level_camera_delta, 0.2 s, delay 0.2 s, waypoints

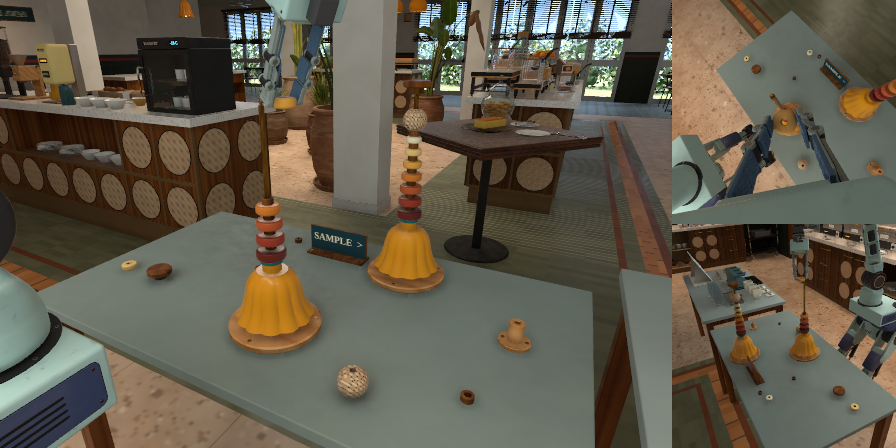R -82 57 699, -30 87 39, 80 0 60, 41. Base. Camera 524, 0 38 93, 100 0 0

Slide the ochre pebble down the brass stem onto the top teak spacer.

R458482534501501501490 B500500501
